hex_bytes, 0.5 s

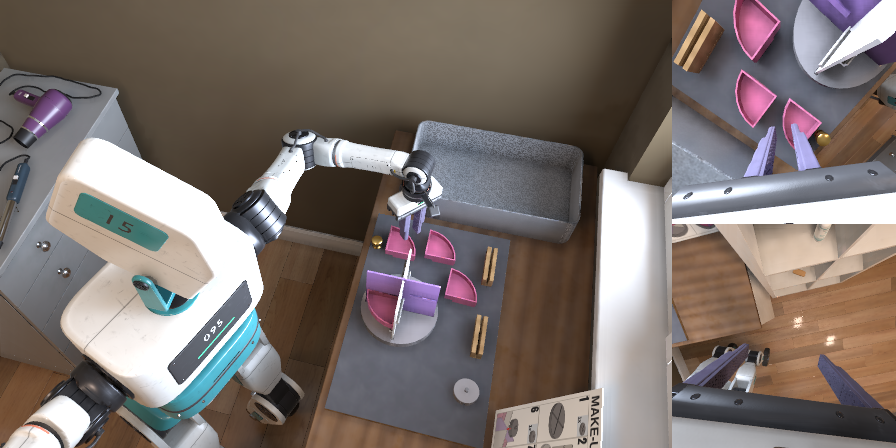R -216 1095 29, 0 100 0, -58 0 -81, 128. L 163 1348 883, 0 100 -1, -86 0 -51, 28. Base. Camera 1418, -2 83 56, 100 2 0

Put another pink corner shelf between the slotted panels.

8008008008008008000007FF7FF979800800800C7B800800800
